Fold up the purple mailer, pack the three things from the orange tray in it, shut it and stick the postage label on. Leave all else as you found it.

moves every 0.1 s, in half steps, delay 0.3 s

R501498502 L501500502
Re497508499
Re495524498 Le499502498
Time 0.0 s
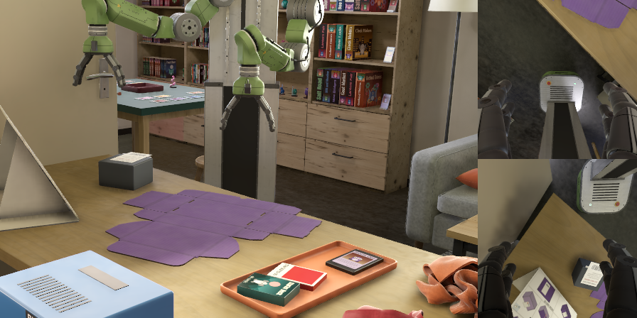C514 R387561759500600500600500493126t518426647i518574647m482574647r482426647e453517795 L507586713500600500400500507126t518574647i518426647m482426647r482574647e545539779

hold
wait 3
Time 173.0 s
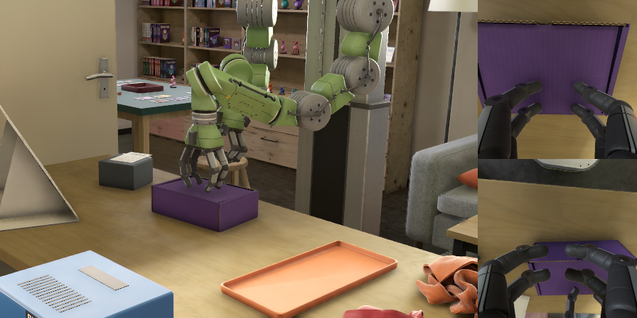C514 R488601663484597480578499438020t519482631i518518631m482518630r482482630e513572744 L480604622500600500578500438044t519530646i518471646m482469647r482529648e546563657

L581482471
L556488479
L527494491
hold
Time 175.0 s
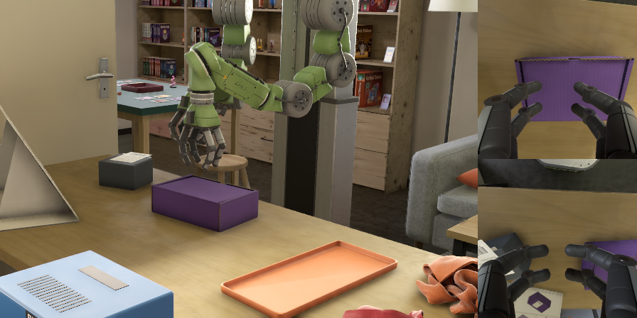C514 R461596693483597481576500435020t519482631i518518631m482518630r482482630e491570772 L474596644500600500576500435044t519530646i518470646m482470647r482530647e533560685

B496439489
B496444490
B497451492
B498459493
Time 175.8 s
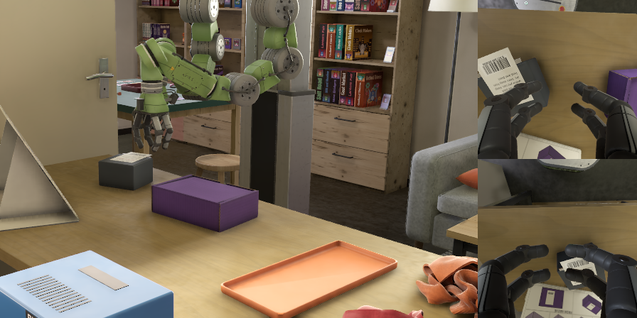C514 R428596737483597481572499430020t519482631i518518631m482518630r482482630e463570813 L438596688500600500572500430044t519530646i518470646m482470647r482530647e500560725

hold
hold
hold
hold
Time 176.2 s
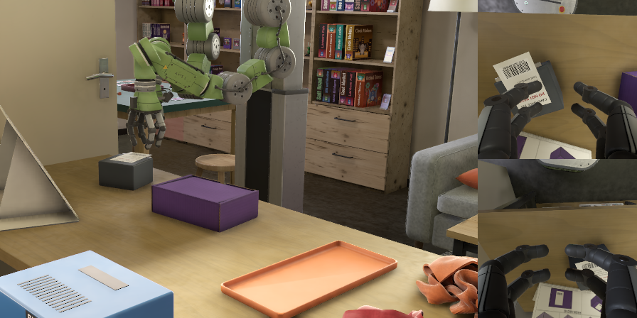C514 R424596743482597481571499430020t519482631i518518631m482518630r482482630e459570819 L434596694500600500571500430044t519530646i518470646m482470647r482530647e496560730

hold
Rt500498501i500502501m500502502r500498502
Rt500488510i500512510m500512511r500488511
Rt500473516i500532517m500532518r500468518
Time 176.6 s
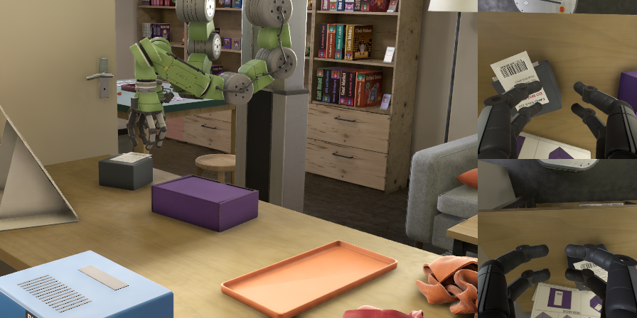C514 R425596742482597482571500430020t519482631i518518631m482518630r482482630e459570819 L434596693500600500571500430044t519530646i518470646m482470647r482530647e496560730

Rt500454515i500548515m500547515r500452515
Rt500458507i500544506m500543506r500457506
Ri500528499m500528499r500472499
Rt500488498
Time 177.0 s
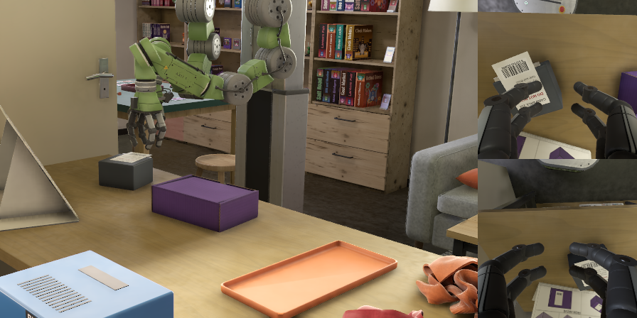C514 R425596743482597482571500430044t519470640i518530641m482530641r482470641e459570819 L434596693500600500571500430044t519530646i518470646m482470647r482530647e496560730

hold
hold
R504498498500488511500t500509500i500495500m500495500r500505500 L493500483500512500500t500496500i500504500m500506499r500494499
R507498495500474520500t500513500i500490500m500489500r500511500 L485500465500526500500t500490500i500510500e480486478
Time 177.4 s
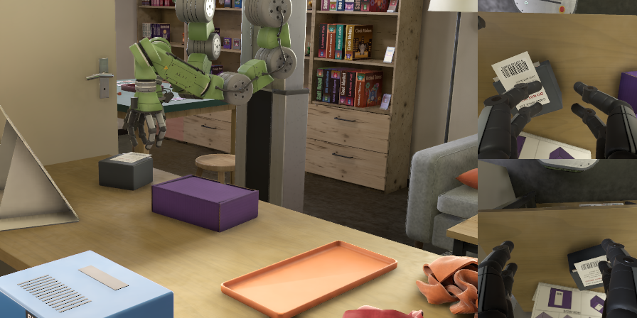C514 R425596743482597482571500430126t519428648i518573647m482573647r482427647e459570819 L434596693500600500571500430044t519530646i518470646m482470647r482530647e496560730

R508498492499468524500i500489499m500489499r500511499 L482500456500534500500m500506500r500495500e476478473
R508498492499470524500t500507499i500490499m500490499r500510499 L481502454498536501500t500496500i500504500m500505500r500496500e478476472
R508498492500470526500t500505499i500489499m500490499r500510499 L479502455498536501500t500498500i500503500m500505500r500496500e476482473
R507498495502468525500t500504500i500488500m500488500r500512500 L480500456498534501500i500502500m500503500r500498500e474484470
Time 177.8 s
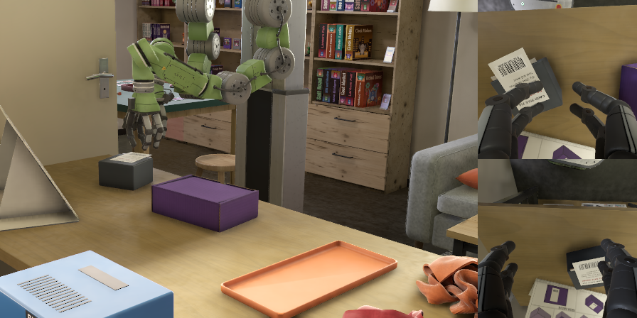C514 R425596742477595480577505436118t519435647i518569647m482569648r482431647e460570821 L433596690500600501565500424037t519526646i518473646m482473647r482526646e494559728

R507498495499468524500t500505500i500487500m500488500r500512500 L482500456499534503500t500493498i500510497m500509497r500491497e476482473
R507500495499470524500t500506500i500487500m500488500r500513500 L481500454499534503500t500499500i500501500m500502500r500499500e478480472
R508500494499470524500t500507500i500487500m500488500r500512500e502504514 L481500454498534501500t500494498i500508497m500510497r500490497e474484470
R508500492499470524500t500508500i500487500m500488500r500512500e502500530 L480500456498534501500t500503502i500496502m500497502r500502502
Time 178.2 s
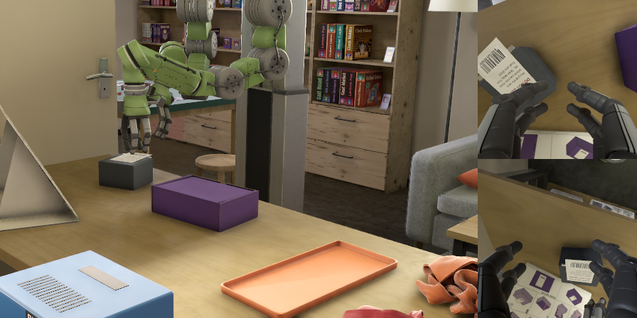C514 R426596740466590474587520455096t519443647i518555646m482555646r482445646e461572825 L428597680501600501543500410025t519521646i518479646m482479647r482522646e488554722

R506502493499468524500t500508500i500488500m500488500r500512500 L480502458498534501500t500502501m500497501
R507502495499468524500t500509500i500488500m500488500r500512500 L484502461498534501500
R507504495499468524500t500509500i500488500m500488500r500512500 L490500476498546501500
R507502495499470524500t500510500i500488500m500488500r500512500 L497498493501560502500r500501500
